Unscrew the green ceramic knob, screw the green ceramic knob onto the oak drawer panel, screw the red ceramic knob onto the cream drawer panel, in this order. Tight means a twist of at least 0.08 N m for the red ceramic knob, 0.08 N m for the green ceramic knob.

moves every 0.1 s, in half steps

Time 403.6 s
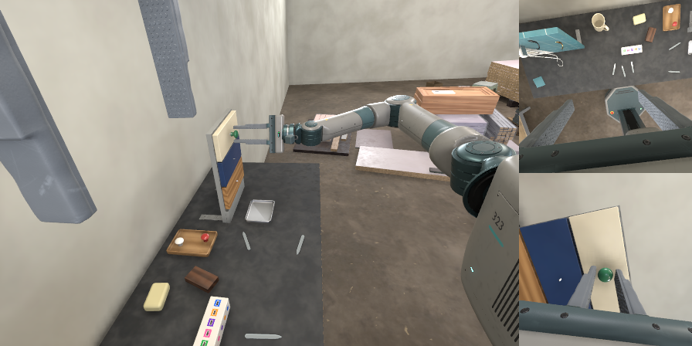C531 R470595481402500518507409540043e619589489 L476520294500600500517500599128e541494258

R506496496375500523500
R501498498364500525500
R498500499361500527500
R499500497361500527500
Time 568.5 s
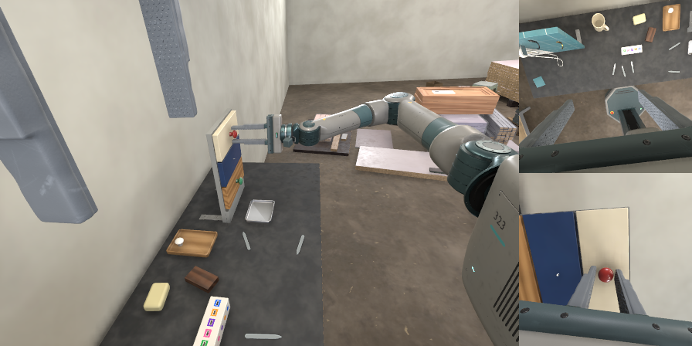C531 R468595482402500518503402520037e617586489 L476520294500600500517500599128e541494258

hold
hold
hold
hold
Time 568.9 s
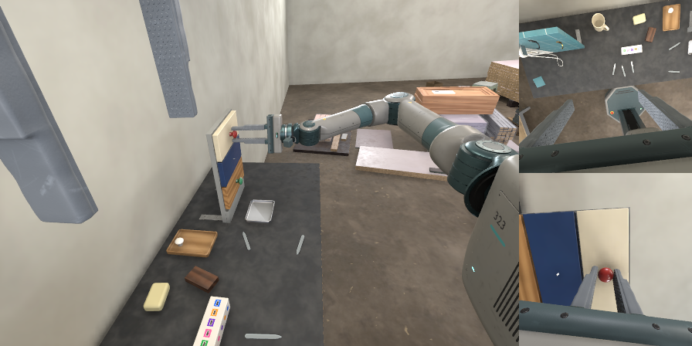C531 R468595482402500518503402520031e617586489 L476520294500600500517500599128e541494258

R501496496500500500494
hold
hold
R501498496493500502500
R501498496455500509494
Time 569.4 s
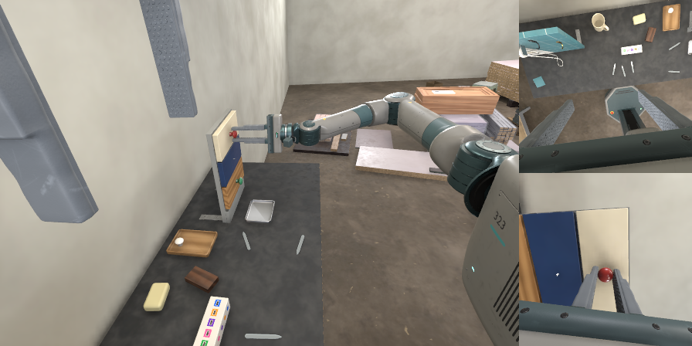C531 R468595482402500518503402520029e617586489 L476520294500600500517500599128e541494258

R501498496411500515500
R501498496379500522500
R501498496366500524500
R501498496364500525500
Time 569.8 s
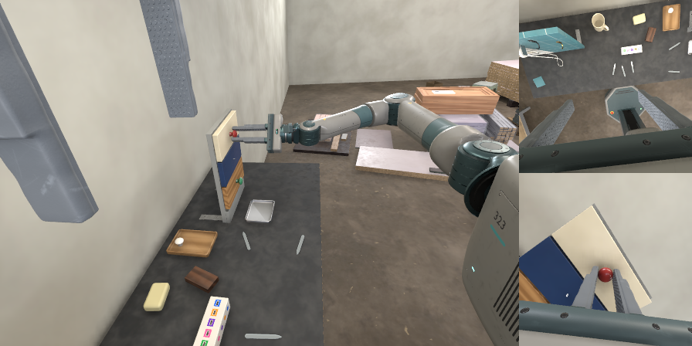C531 R468595482402500518512425565029e617587489 L476520294500600500517500599128e541494258

R501498496362500525500
R501498496362500525500
R501498496361500527500
R501498496361500527500e496500501 Le494504504
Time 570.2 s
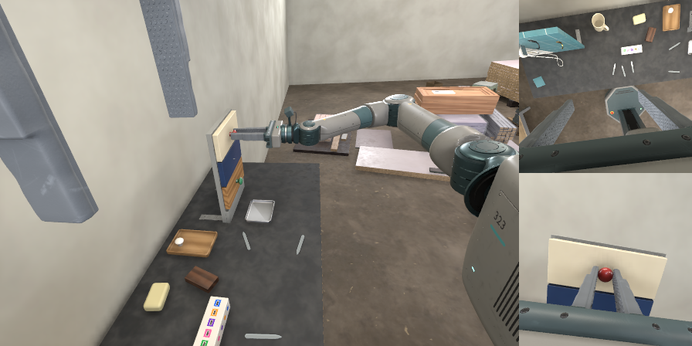C531 R468595482402500518518508598029e617588489 L476520294500600500517500599128e541494258

R501498496361500527500
R501498496362500525500
R501498496362498525500
R501498496362498525500
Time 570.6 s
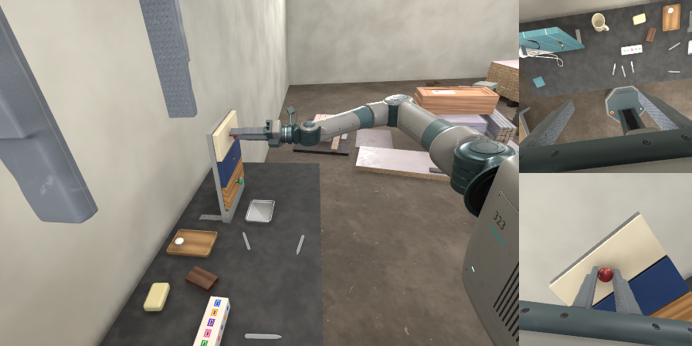C531 R468595482402499518511579560029e617589489 L476520294500600500517500599128e541494258

R501498496362500525500
R502498494362500525500
R502498494361500527500
R502498494362500525500
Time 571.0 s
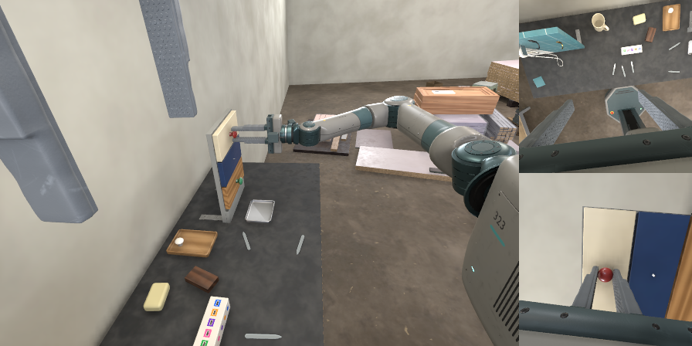C531 R468595482402499518496598483029e617590489 L476520294500600500517500599128e541494258

R502496494362500525500
R502496494362498525500e496502501
R501496496362498525500
R501496496361498527500
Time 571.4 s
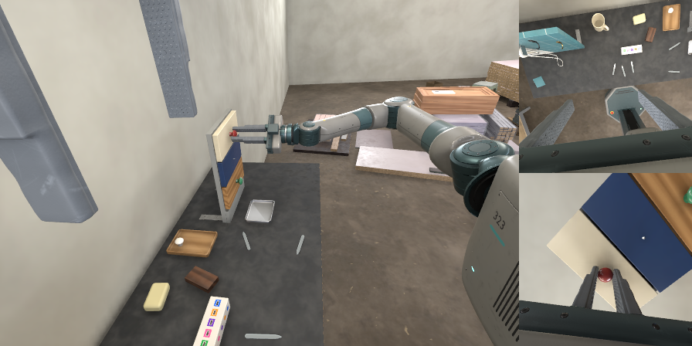C531 R468595482402500519484553417029e617590489 L476520294500600500517500599128e541494258

R501496496361500527500
R501496496362498525500
R501496496362498525500e497504501
R501496496361500527500
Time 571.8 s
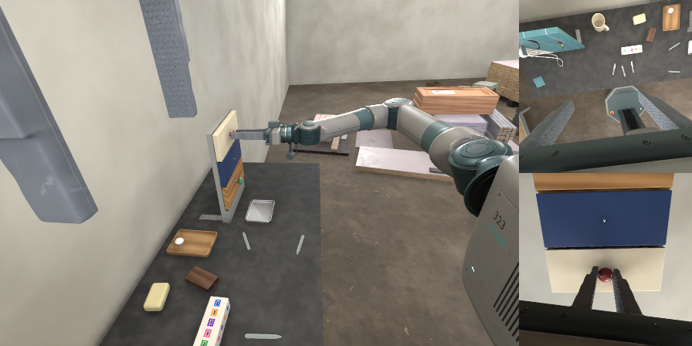C531 R468595482402501518482473405029e617591489 L476520294500600500517500599128e541494258

R501496496370500525500
R501496496408500519500
R501496496451500509500
hold
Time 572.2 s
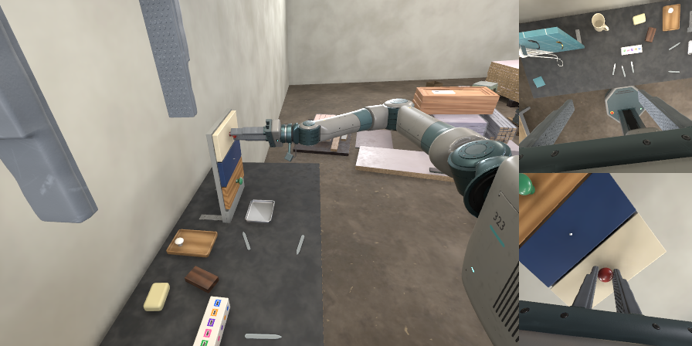C531 R468595482402500518488423437029e617592489 L476520294500600500517500599128e541494258

hold
hold
hold
R501498496504500499514
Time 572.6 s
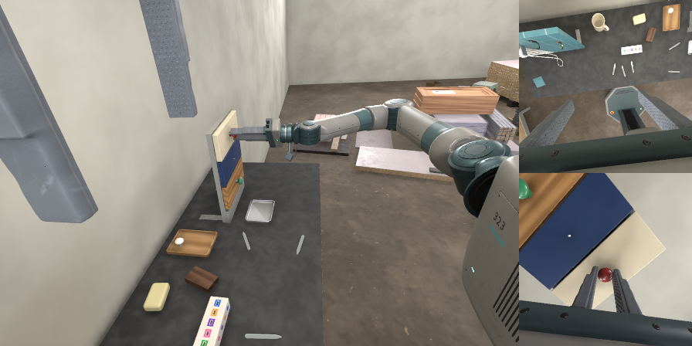C531 R468595482402501518488422439034e617592489 L476520294500600500517500599128e541494258

R501498496513500498508
R503498499551500491500
R503496499592500483500
R503496499623500477500
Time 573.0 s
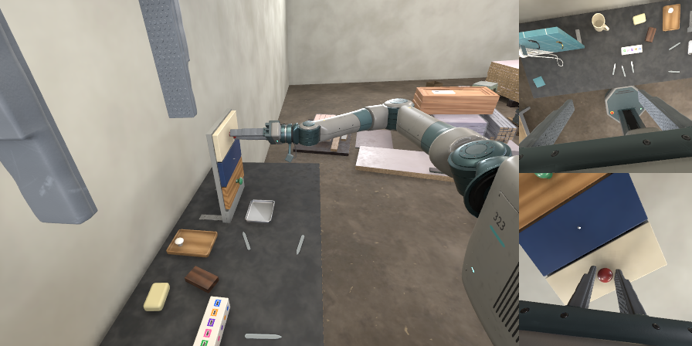C531 R468595482402500518484447416037e617592489 L476520294500600500517500599128e541494258

R503496499634500474500e497492501
R503498499636500475500
R501496498638500475500
R501498496638500475500
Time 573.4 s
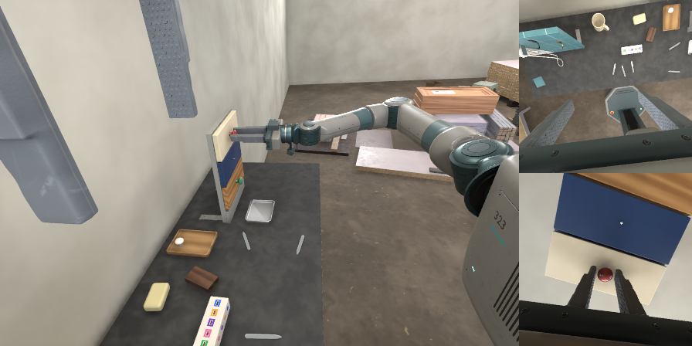C531 R468595482402500518482526405037e617591489 L476520294500600500517500599128e541494258

R501496496638500475500
R503496497638500475500
R503496499636500475500
R503496499636500475500
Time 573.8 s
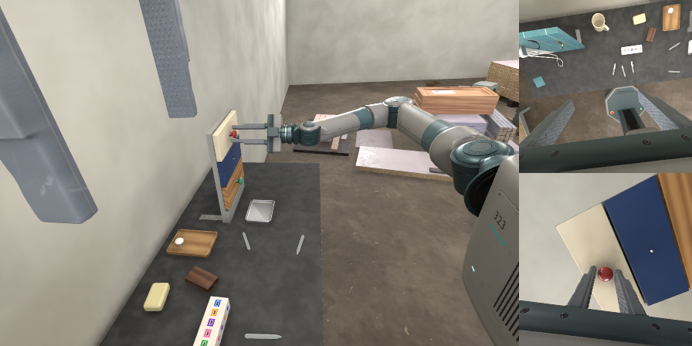C531 R468595482402500518491589455037e617590489 L476520294500600500517500599128e541494258

R501498498638500475500
R501496496638500475500
R501498496638500475500
R501496496638500475500e496490501 Le494504504
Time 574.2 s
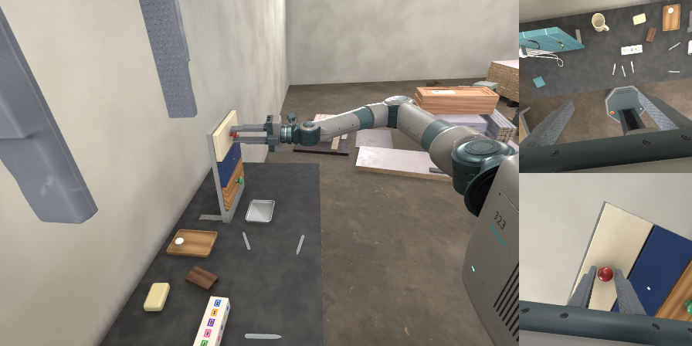C531 R468595482402499518506594534037e617590489 L476520294500600500517500599128e541494258

R503496497638500475500
R503494497638500475500
R503498497639500473500
R501498498639500473500
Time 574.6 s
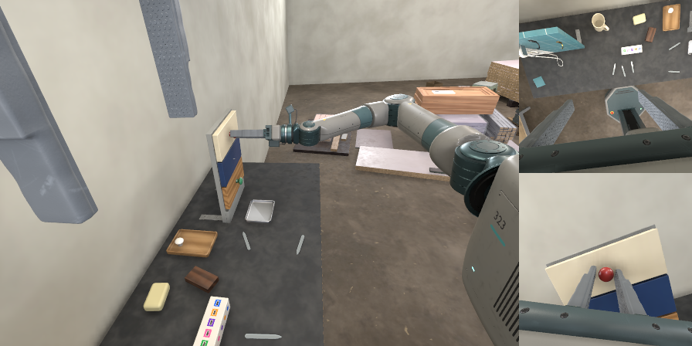C531 R468595482402500517516538591037e617588489 L476520294500600500517500599128e541494258

R501498498638500475500
R501496498636500475500
R501498496636500475500
R503496497638500475500
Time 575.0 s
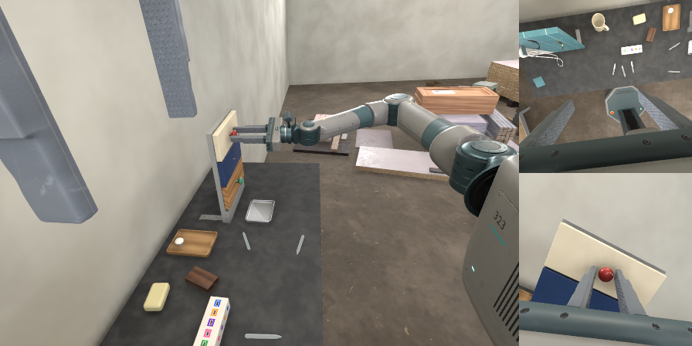C531 R468595482402500518516458589037e617588489 L476520294500600500517500599128e541494258

R503496497638500475500
R503496499638500475500
R501496498630500475500
R501498498592500481500
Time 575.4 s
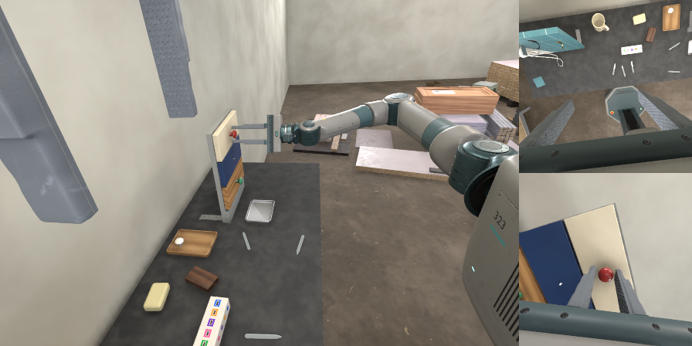C531 R468595482402500518506406533037e617587489 L476520294500600500517500599128e541494258

R501496496549500491500
hold
R503498497504500499494
hold
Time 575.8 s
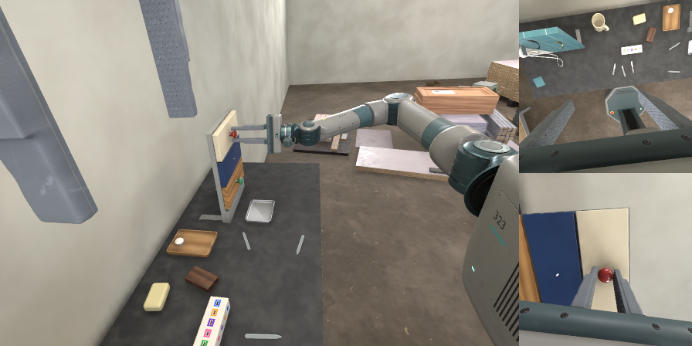C531 R468595482402500518503402520031e617587489 L476520294500600500517500599128e541494258

R503498499500500500494
hold
R501498496493500502500
R501498496455500509500e496494501 Le494504504
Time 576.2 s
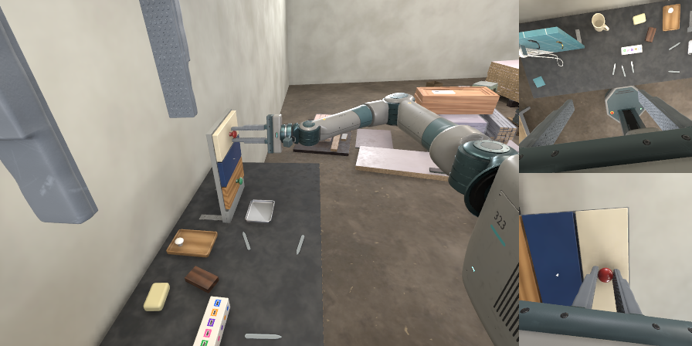C531 R468595482402500518504403523029e617587489 L476520294500600500517500599128e541494258

R501498496411500515494
R501498496379500522500
R501498496366500524500
R501498496364500525500
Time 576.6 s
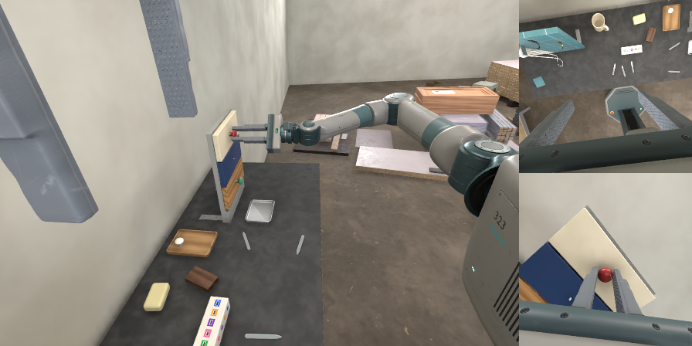C531 R468595482402500518514440579029e617587489 L476520294500600500517500599128e541494258

R501498496362500525500
R501498496361500527500
R501498496361500527500
R501498496361500527500
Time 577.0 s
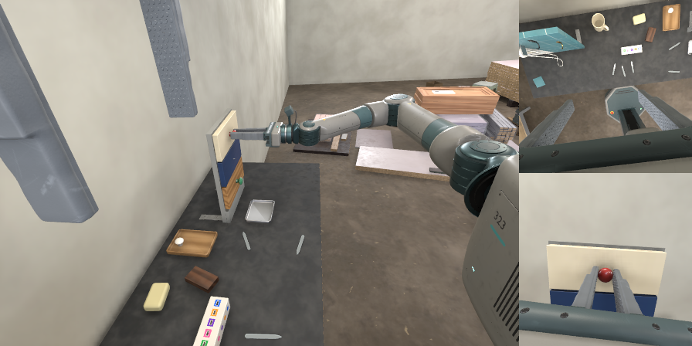C531 R468595482402500518517519597029e617588489 L476520294500600500517500599128e541494258

R501498496362498525500
R501498496362498525500
R502498494362498525500
R502498494361500527500e496500501 Le494504504
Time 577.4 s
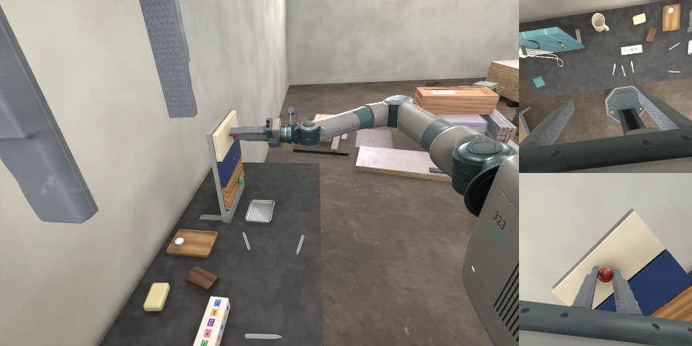C531 R468595482402499518509585552029e617589489 L476520294500600500517500599128e541494257

R502498494361500527500
R502498494362500525500
R500498494362498525500
R500498494362498525500
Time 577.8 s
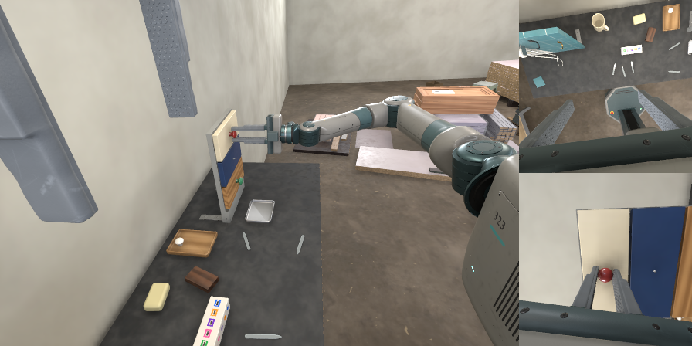C531 R468595482402499518494596473029e617589489 L476520294500600500517500599128e541494257

R502496494361498527500
R502496494362500525500
R502496494362500525500
R502496494362498525500
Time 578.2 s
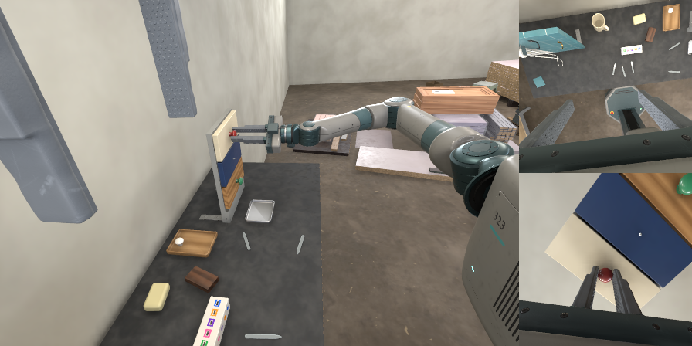C531 R468595482402500519484553417029e617590489 L476520294500600500517500599128e541494257

R502496494361498527500
R501496496361498527500e497502501
R501496496361498527500
R501496496361500527500
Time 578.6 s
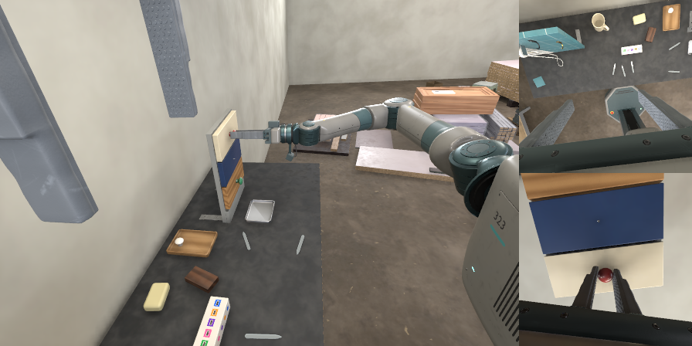C531 R468595482402500518483463409029e617591489 L476520294500600500517500599128e541494257

R501496496368500525500
R501496496408500519500
R501496496451498509500
hold
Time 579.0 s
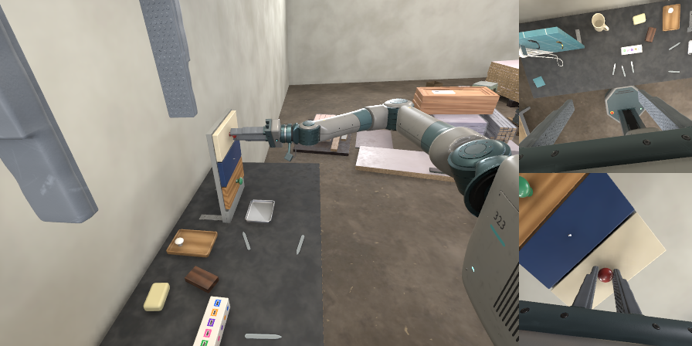C531 R468595482402501518488422438029e617592489 L476520294500600500517500599128e541494257

hold
hold
hold
R501496496504500499515
R501496496515500499508
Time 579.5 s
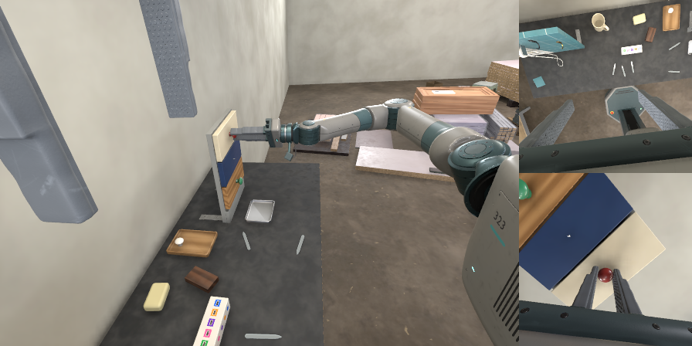C531 R468595482402501518488422439040e617592489 L476520294500600500517500599128e541494257

R501496498553500492500
R503498499593500484500
R503498499621500478500
R503496499634500476500
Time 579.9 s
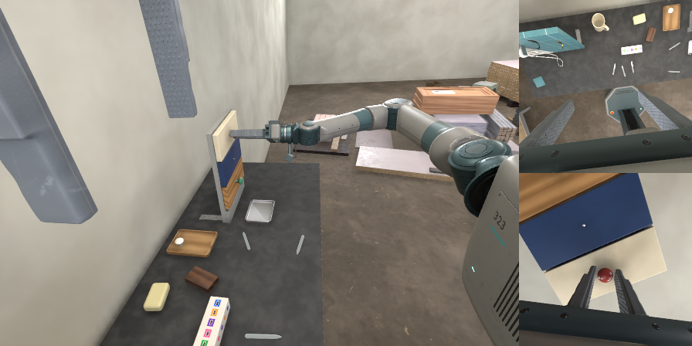C531 R468595482402500518484456412037e617592489 L476520294500600500517500599128e541494257

R503496497636500475500
R503496497638500475500
R501496496638500475500e495492503
R501496498638500475500 Le496504511
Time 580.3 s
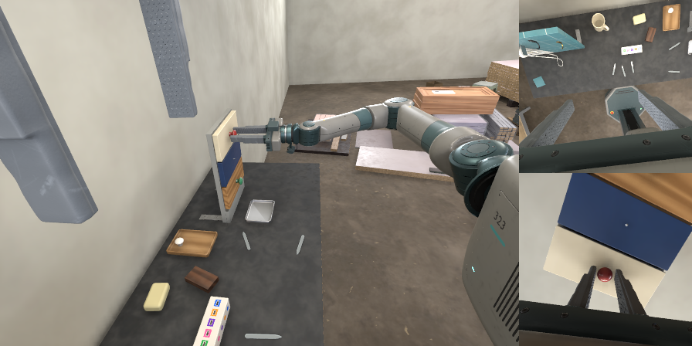C531 R468595482402500518483536408037e617591489 L476520294500600500517500599128e541494257

R501496498638500475500
R503498499636502475500
R503498499638502475500
R503496497638500475500
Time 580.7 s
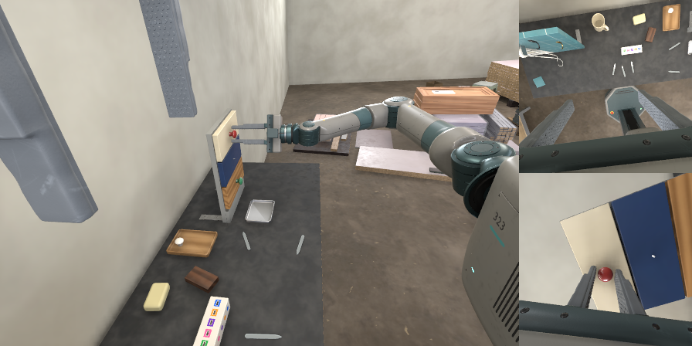C531 R468595482402500518493593464037e617590489 L476520294500600500517500599128e541494258

R501498496638500475500e496490501 Le496502505
R501496496638500475500
R501496496638500475500
R503496499636500475500
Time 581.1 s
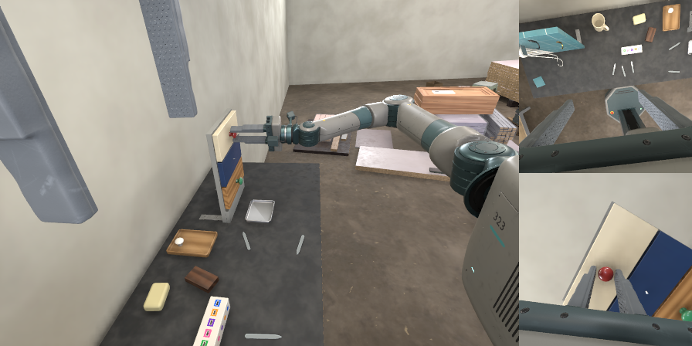C531 R468595482402499518507590543037e617589489 L476520294500600500517500599128e541494258

R503496499636500475500
R503496499638500475500
R501498496639500473500
R501498496639500473500
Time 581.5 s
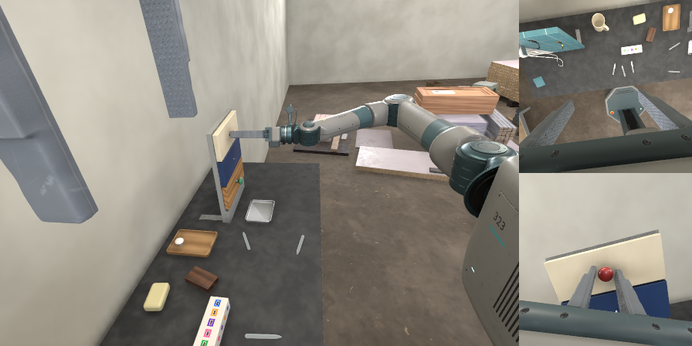C531 R468595482402500517517529594037e617588489 L476520294500600500517500599128e541494258

R501496496638500475500
R501496496638500475500
R501496496638500475500
R503498497638500475500
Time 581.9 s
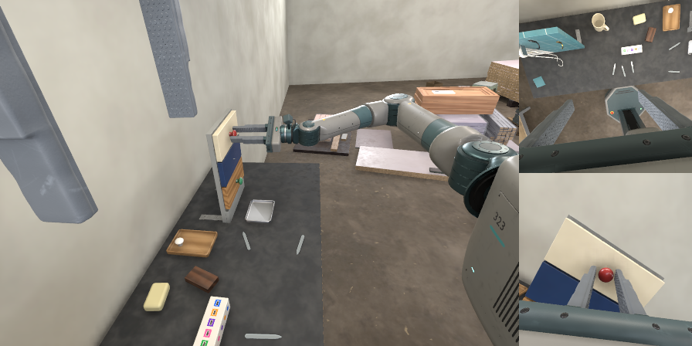C531 R468595482402500518515449585037e617588489 L476520294500600500517500599128e541494258

R503496499638500475500e496490501 Le494502506
R503496499630500475500
R501494498592500481500
R501498496549500491500
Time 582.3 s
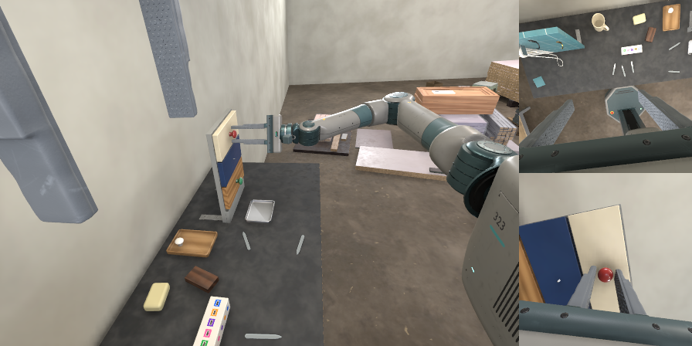C531 R468595482402500518505404527037e617586489 L476520294500600500517500599128e542494258

hold
R503496499504500499494
hold
R503496499500500500494
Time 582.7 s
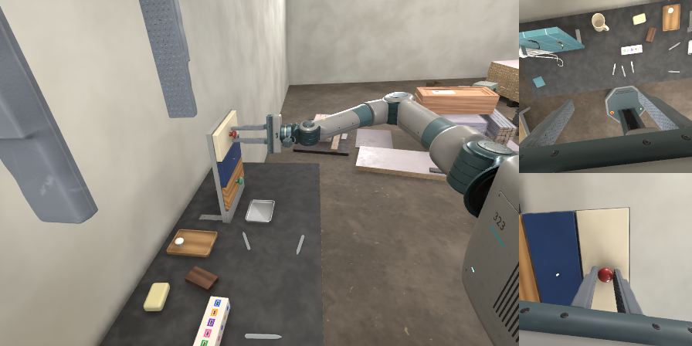C531 R468595482402500518503402520031e617586489 L476520294500600500517500599128e542494258

hold
R501498496493500502500
R501498496455500509500
R501498496411500515494
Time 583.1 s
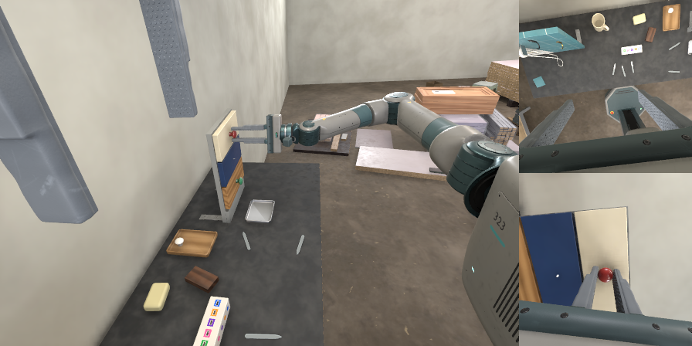C531 R468595482402500518505404527029e617586489 L476520294500600500517500599128e542494258

R501498496379500522500
R501498496366500524500
R501498496364500525500
R501498496362500525500
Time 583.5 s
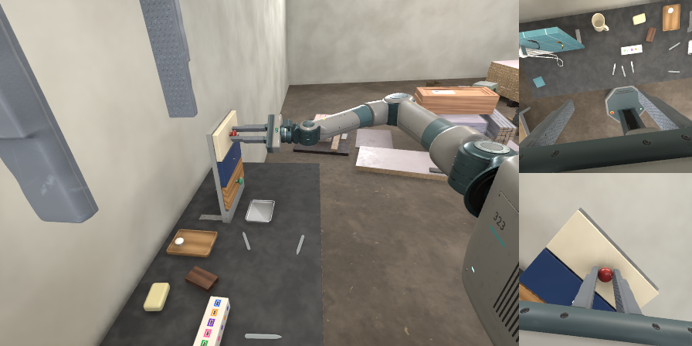C531 R468595482402500518515448584029e617587489 L476520294500600500517500599128e541494258

R501498496361500527500
R501498496361500527500
R501498496361500527500
R501498496362498525500e495502503
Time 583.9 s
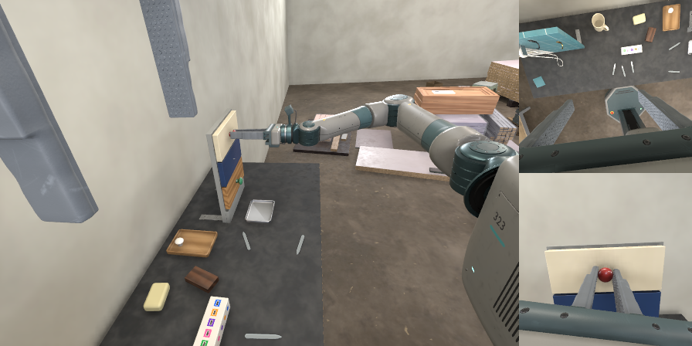C531 R468595482402499518517529594029e617589489 L476520294500600500517500599128e541494258

R501498496362498525500
R502498494362500525500
R502498494362500525500
R502498494361500527500
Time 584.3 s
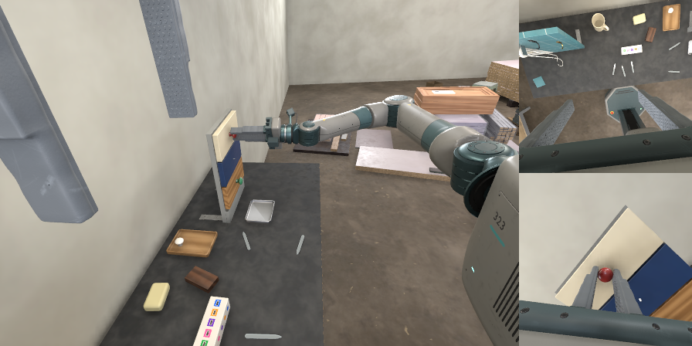C531 R468595482402499518507590543029e617589489 L476520294500600500517500599128e542494258

R502498494361500527500
R502498494361498527500
R502498494360498524500e497500503
R501498498360500524500
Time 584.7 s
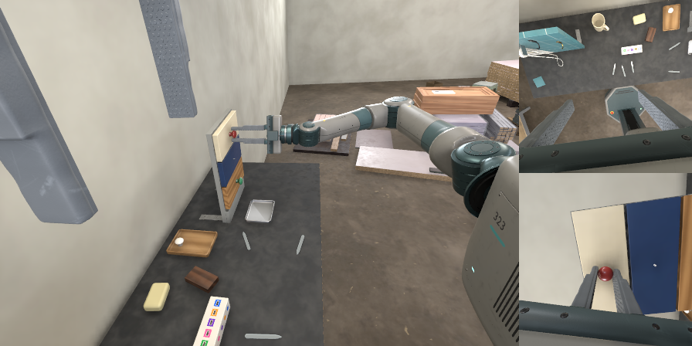C531 R468595482402499518493593464030e617590489 L476520294500600500517500599128e542494258

R502498501360500524500
R502500501359500526504
R503502499359500526500
R501500498359500526500
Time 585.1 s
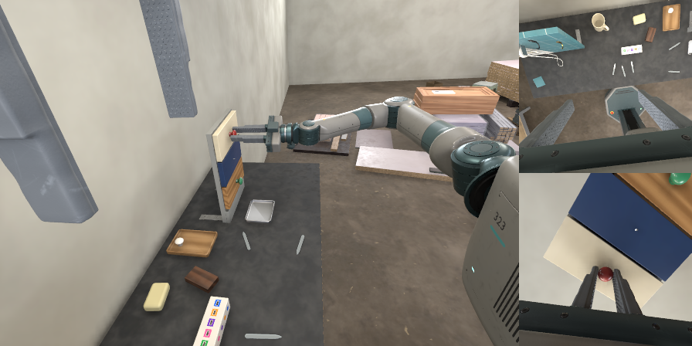C531 R468595482402500518484535408030e617590489 L476520294500600500517500599128e541494258

R501500496359502526500
R501500496360500524500
R501498496360498524500e499500502
R501498496368500525500
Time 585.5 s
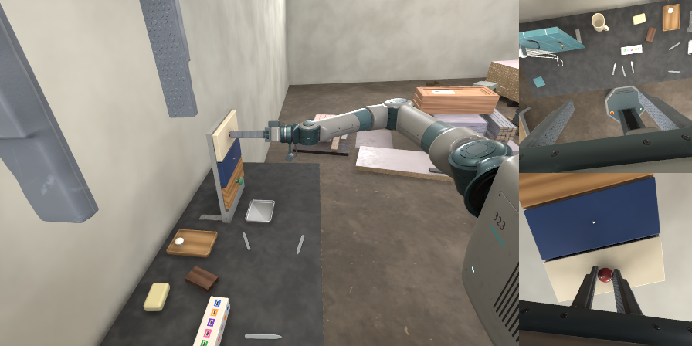C531 R468595482402501519483454413029e617592489 L476520294500600500517500599128e541494258

R501496496406500518500
R501496496448498511500
hold
hold
